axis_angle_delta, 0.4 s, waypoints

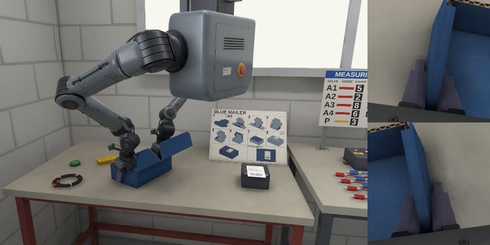R 434 -128 24, 39 3 -92, 6 -100 -1, 15. L 415 116 20, 36 2 -93, 8 -100 0, 14. Base. Camera -551 823 599, 62 -74 -26, -77 -64 0

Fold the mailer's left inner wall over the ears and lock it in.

right position: -1.6 -0.8 -2.2; rotation: -0.11 -0.98 0.16 2.3; gripper: 1.1
left position: -0.8 0.3 -1.9; rotation: 0.12 -0.92 -0.38 4.4; gripper: 1.1
base: 0.0 0.0 0.0
